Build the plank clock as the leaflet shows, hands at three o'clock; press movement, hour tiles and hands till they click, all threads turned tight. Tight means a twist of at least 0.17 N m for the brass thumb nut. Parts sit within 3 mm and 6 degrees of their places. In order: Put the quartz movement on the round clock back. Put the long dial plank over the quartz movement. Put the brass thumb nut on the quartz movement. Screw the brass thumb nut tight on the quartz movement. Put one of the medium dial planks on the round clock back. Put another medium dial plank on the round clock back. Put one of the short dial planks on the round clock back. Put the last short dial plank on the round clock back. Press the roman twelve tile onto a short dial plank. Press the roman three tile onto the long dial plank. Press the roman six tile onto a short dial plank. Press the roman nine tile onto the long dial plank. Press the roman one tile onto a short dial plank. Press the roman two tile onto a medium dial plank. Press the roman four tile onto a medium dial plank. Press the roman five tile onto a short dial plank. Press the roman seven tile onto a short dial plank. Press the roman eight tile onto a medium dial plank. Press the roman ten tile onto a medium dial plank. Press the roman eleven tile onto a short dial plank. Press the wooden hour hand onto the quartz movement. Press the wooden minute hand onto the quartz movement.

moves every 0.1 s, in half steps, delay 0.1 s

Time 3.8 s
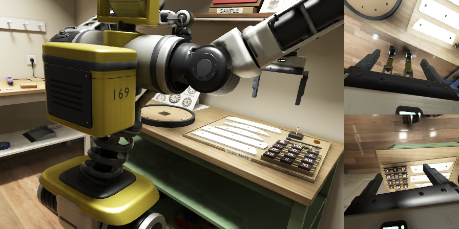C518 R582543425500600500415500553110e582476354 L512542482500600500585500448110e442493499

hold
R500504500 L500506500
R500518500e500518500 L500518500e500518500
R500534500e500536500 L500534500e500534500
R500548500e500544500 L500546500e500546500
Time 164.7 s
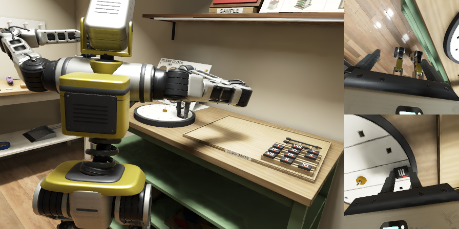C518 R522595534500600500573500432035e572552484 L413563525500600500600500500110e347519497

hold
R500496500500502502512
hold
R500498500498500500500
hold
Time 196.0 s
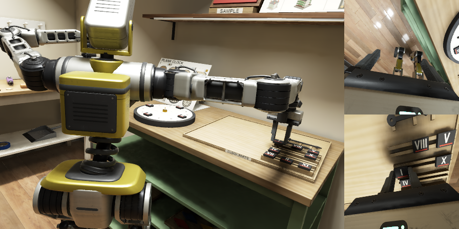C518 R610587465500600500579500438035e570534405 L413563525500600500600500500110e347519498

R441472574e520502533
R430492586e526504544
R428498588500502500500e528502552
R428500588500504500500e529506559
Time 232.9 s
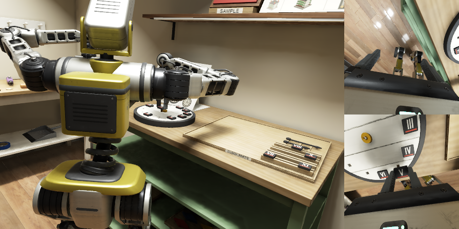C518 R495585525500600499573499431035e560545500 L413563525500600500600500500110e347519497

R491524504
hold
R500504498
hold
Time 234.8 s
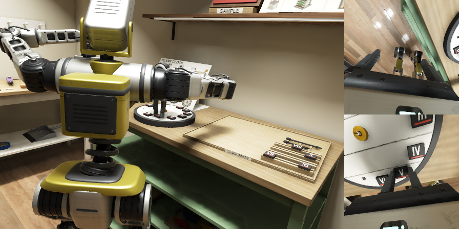C518 R494595526500600500573500432035e560550499 L413563524500600500600500500110e347519497

R502530500
R502528500
R502522502
R502514502
R502508502
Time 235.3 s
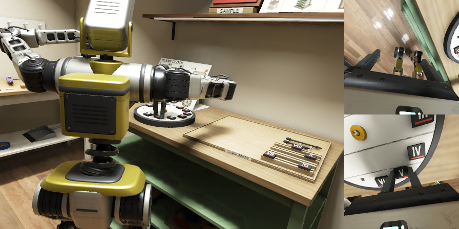C518 R494595526500600500573500432035e560551500 L413564524500600500600500500110e347519497

R502502502
hold
hold
R500498500
R500498500500500500500
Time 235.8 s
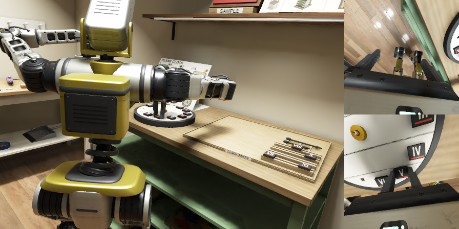C518 R494595526500600500573500432035e560551500 L413563525500600500600500500110e347519497

R500496500
hold
hold
R500496500500500500512
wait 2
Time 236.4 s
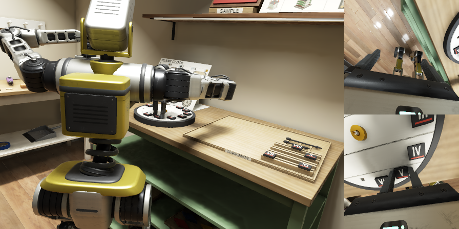C518 R494595526500600501573501432047e560550500 L413563525500600500600500500110e347519497

hold
R500494500
R500482500
R513468494
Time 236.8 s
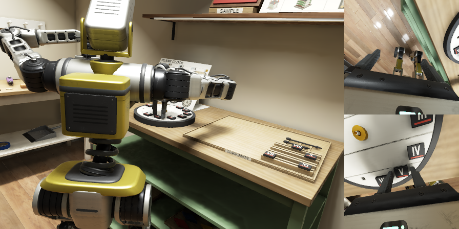C518 R494593526500600500573500432047e560550500 L413563525500600500600500500110e347519497

R536458481
R562464465500498500500
R582484455
R594496449498498500500
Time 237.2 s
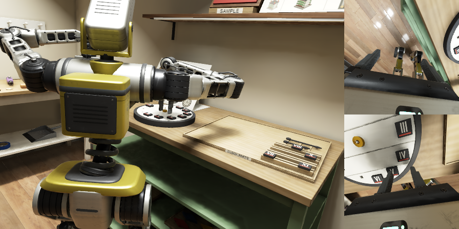C518 R506586519500600501574501432047e570546489 L413563525500600500600500500110e347519497

R596500448498498500500
R596500448
R596500446500498500500
R594500445
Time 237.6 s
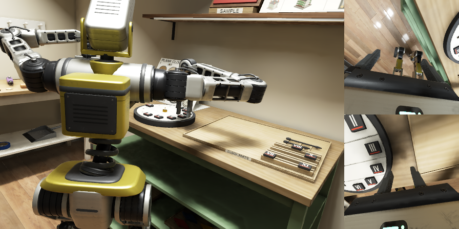C518 R527586508499600500574501433047e582543462 L413563525500600500600500500110e347519497

R593500443498498498500
R591500441498498498500
R590500436
R589500432500498500500e471480370
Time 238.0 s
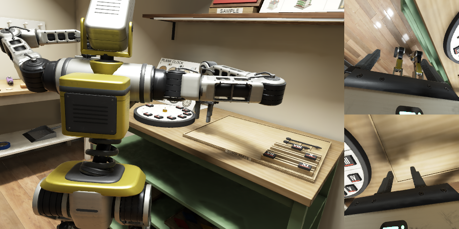C518 R547586495500600500575500434047e582537432 L413563525500600500600500500110e347519497

R585500429
R582500426500498500500
R578500424
R577500421498498498500
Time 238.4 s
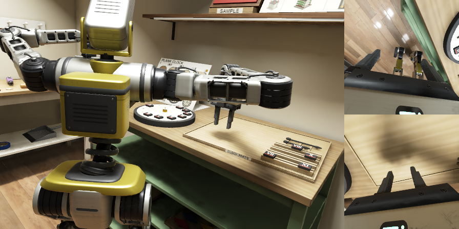C518 R564586480499600500576501435047e572534408 L413563525500600500600500500110e347519497

R573500419e444504424
R571500418500498500500
R570500416500498500500
R570500416
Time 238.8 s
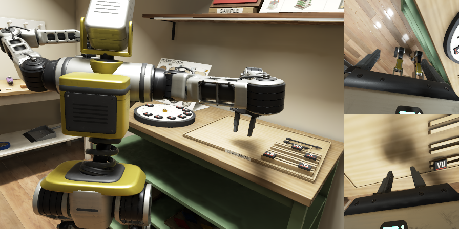C518 R582586460499600501577501436047e559534393 L413563525500600500600500500110e347519497

R567500419498498498500e460506466
R561500428e474532477
R550500441498498500500e488574487 Le500498500
R535506458e500588502
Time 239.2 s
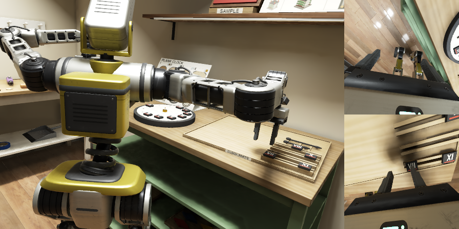C518 R593586446500600500578500437047e553542387 L413563525500600500600500500110e347519497

R518514479e501574506
R507512493e502548509
hold
hold
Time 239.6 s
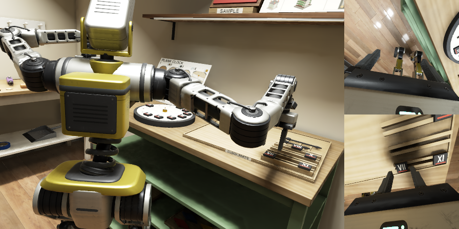C518 R595588443500600500578500437047e553553388 L413563525500600500600500500110e347519497

hold
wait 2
R500508500498498502500
R500516500497498504500e502484498
R500524498495500505500e504472499
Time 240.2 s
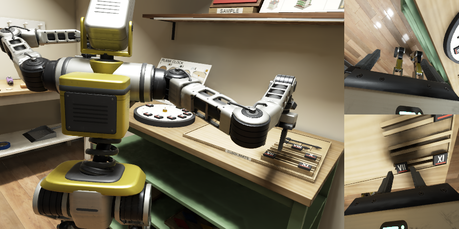C518 R595590443499600499578500438047e554551388 L413563525500600500600500500110e347519497

R500530498495500503500e501468496
R500526500e500472498
R500518500e498484498
R500508500e500492500
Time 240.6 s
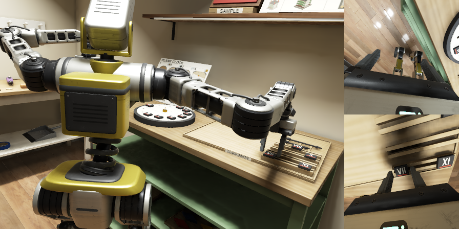C518 R595595443497600496578500438047e554546388 L413564525500600500600500500110e347519497

hold
hold
R500500500500500500460
R500500500500500500460
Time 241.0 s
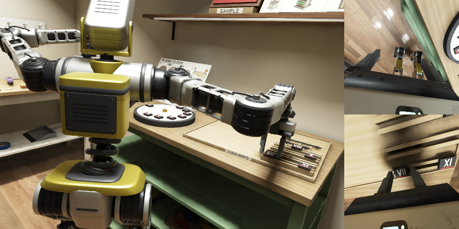C518 R595596443497600496578500438035e554546388 L413563525500600500600500500110e347519497

R500500500500500502490
R500500500500500500490
R500500500500500500490
hold
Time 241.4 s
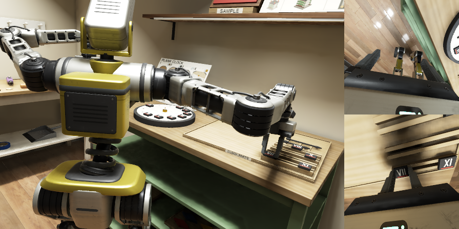C518 R595596443497600496578500438035e554546388 L413563525500600500600500500110e347519497

hold
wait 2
R500486500
R498470502
R490446508
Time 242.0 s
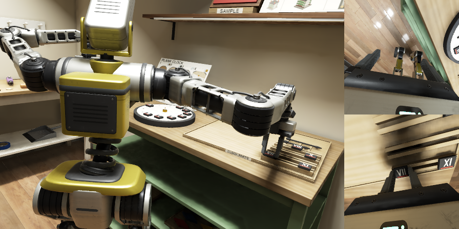C518 R595593443497600496578500438035e554544388 L413563525500600500600500500110e347519497

R482430519e507456505 Le500500500
R459444543e512454511
R436470565e521474518
R426490575500502500500e529492526
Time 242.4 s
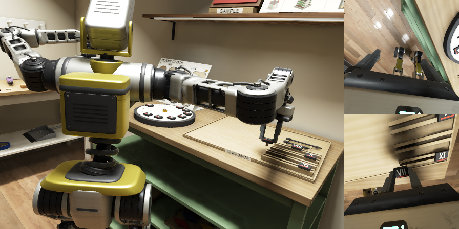C518 R589582450497600496578500438035e557537390 L413563525500600500600500500110e347519497

R422498576e536498534
R421500578e544496545
R423500579502502502500e550498557
R423500581
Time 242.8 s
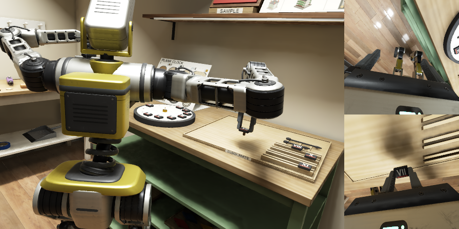C518 R572581466498600496578499437035e566536399 L413563525500600500600500500110e347519497

R421502578
R421502578500502500500
R421500578
R420500576
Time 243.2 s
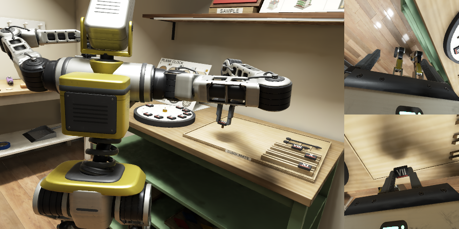C518 R555581483497600496577499436035e578535420 L413563525500600500600500500110e347519497

R420500574502502502500
R418500574502504502500
R417500571
R415500571500502500500
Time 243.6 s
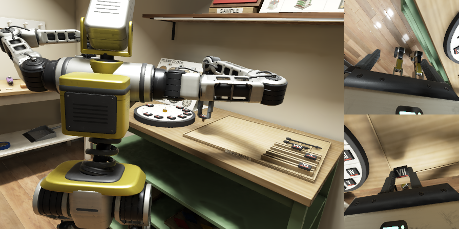C518 R538581499497600496576500435035e583540449 L413563525500600500600500500110e347519497

R415500569500502500500e480520641
R413500568e468512630
R412500566502502500500
R410500564
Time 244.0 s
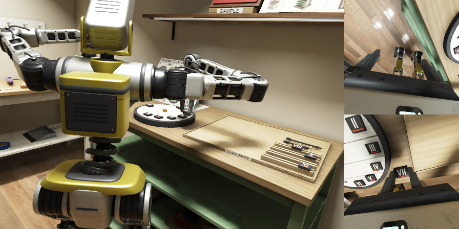C518 R517581515497600496575499434035e576543478 L413564525500600500600500500110e347519497

R410500562
R408500561500502500500
R410500564
R410500562502502502500e424486575
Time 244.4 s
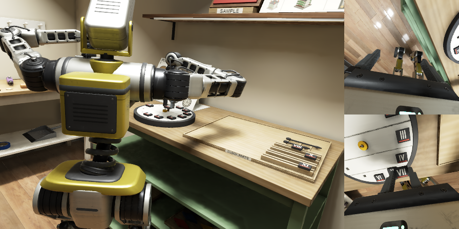C518 R500581527497600495574499433035e561545500 L413563525500600500600500500110e347519497

R410500562e424482565
R413500560502502500500
R417504557
R436518546
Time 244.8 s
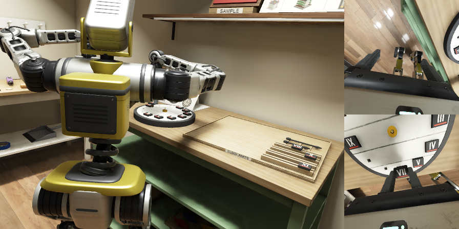C518 R478581542497600496573499432035e543542513 L413563525500600500600500500110e347519497

R457532532
R480532517
R495524505
R500512502
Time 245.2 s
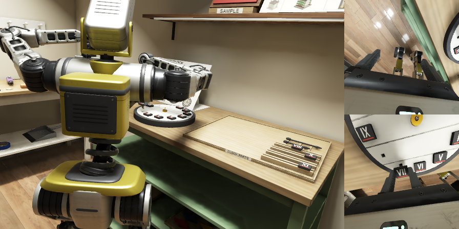C518 R472587546497600496573500432035e537545515 L413563525500600500600500500110e347519497

hold
hold
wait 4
R500510500500502500500
R502520500
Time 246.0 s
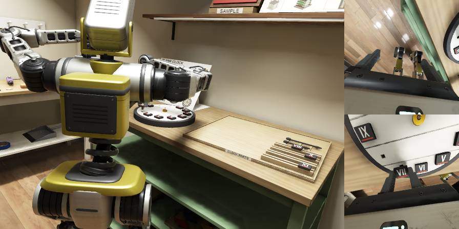C518 R472588546497600496573500432035e537545515 L413563525500600500600500500110e347519497

R502528498
R500528500
R500530500
R500528500
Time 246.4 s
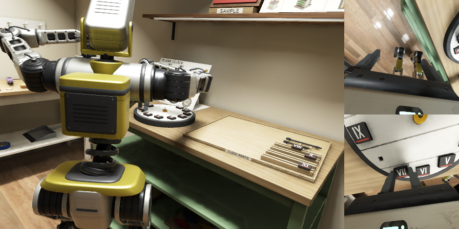C518 R472594546497600496573500431035e538548515 L413563525500600500600500500110e347519497

R500526500
R502530500
R502532500
R502530500
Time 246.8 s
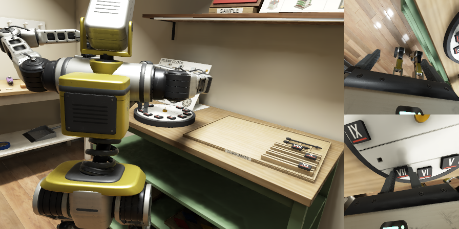C518 R472595546496600497573501431035e538548515 L413563524500600500600500500110e347519497

R502524500
R502516500
R502510500
R502504500
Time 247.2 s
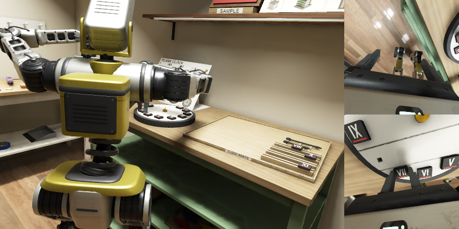C518 R472595546496600497573501431035e538548515 L413564525500600500600500500110e347519497

hold
hold
R500500500
R500498500
R500496500
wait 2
R500496500498500500512
hold
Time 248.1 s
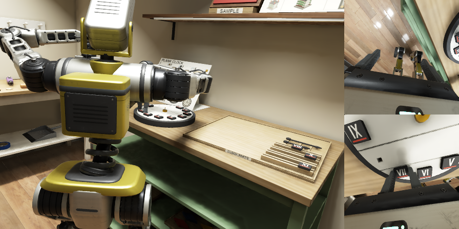C518 R472595546496600497573500431036e538548515 L413563525500600500600500500110e347519497

hold
hold
R500494500
R500482500
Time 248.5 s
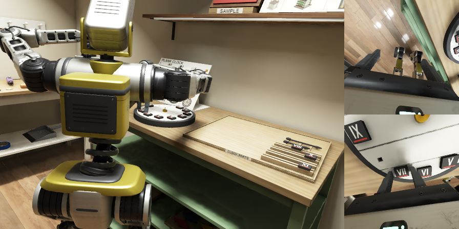C518 R472594546497600496573500431047e538548515 L413563525500600500600500500110e347519497

R514470493
R539462479
R563466468
R584482457502498500500
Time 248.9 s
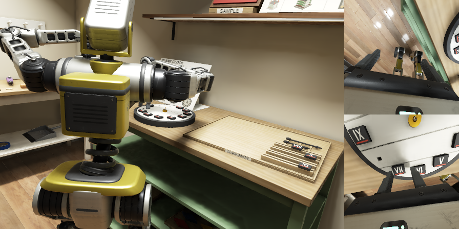C518 R480587542497600496573500431047e545545512 L413563525500600500600500500110e347519497

R593498451
R598502450
R598500450498498498500
R598500450
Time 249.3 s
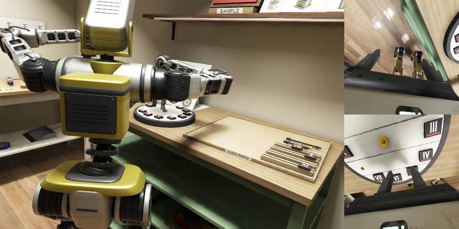C518 R500586532497600498574501432047e563545497 L413563525500600500600500500110e347519497

R596502450
R598502450500498498500
R597500452
R595500452
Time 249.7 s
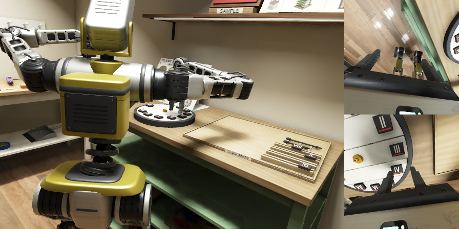C518 R519586522498600498574500433047e577544477 L413563525500600500600500500110e347519497

R596500450
R596500450500498498500
R598500450
R597500452
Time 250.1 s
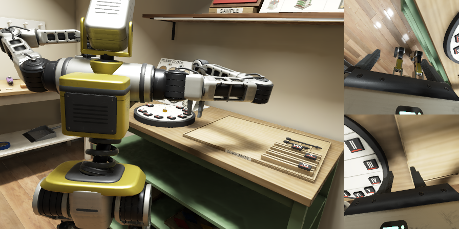C518 R539586512498600498575500434047e583541452 L413563525500600500600500500110e347519497

R597500452500498500500
R596500450e492490405
R596500450500498498500e484490413
R597500452e483490423
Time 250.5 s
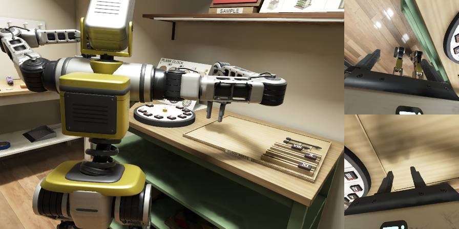C518 R560586501498600499576501435047e581538431 L413563525500600500600500500110e347519497

R598500450e481490433
R596498450500498498500e480492445
R596500450e482496456
R595500452e485498464
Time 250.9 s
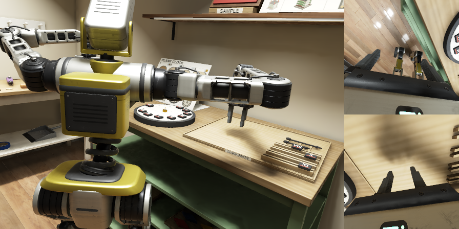C518 R584586489499600499576500436047e577536418 L413563525500600500600500500110e347519497

R597500452500498498500e486498469
R598500450e490496480
R596500450e494496489
R596500450500498498500e497502493
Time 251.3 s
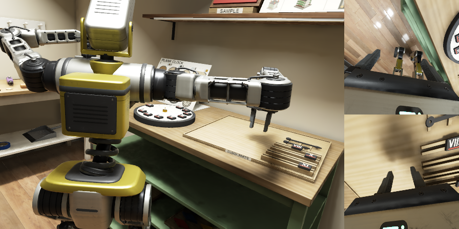C518 R602586480499600499577500436047e575536413 L413563525500600500600500500110e347519497

R595500452
R592500455
R581502459500498498500
R568502466
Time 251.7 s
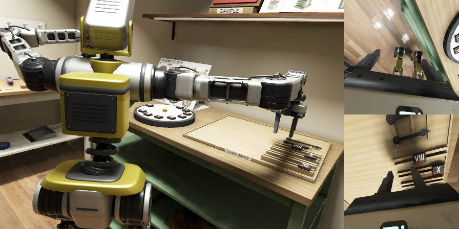C518 R622586469499600500578500437047e576535415 L413563525500600500600500500110e347519497

R547506477
R524512491
R509512498
R502506500
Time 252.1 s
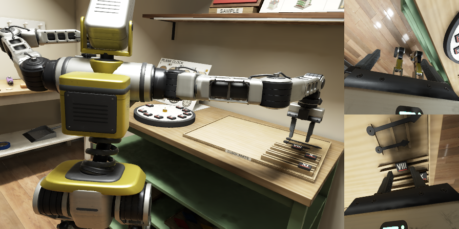C518 R631588465500600500578500438047e577536417 L413563525500600500600500500110e347519497

hold
hold
hold
hold
R500508500
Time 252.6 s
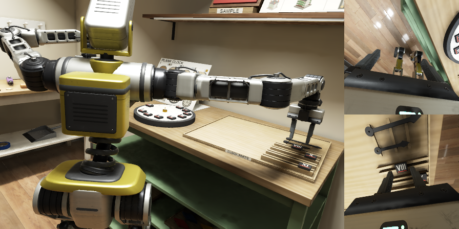C518 R631588465500600500578500438047e577536417 L413563525500600500600500500110e347519497

R500518500
R500528502e498512498
R500530502
R500524502
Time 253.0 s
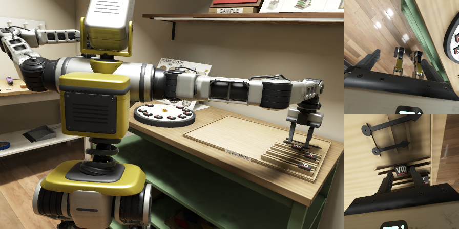C518 R631594465500600500578500437047e577537417 L413563525500600500600500500110e347519497

R500516500
hold
R500504500
R500500500
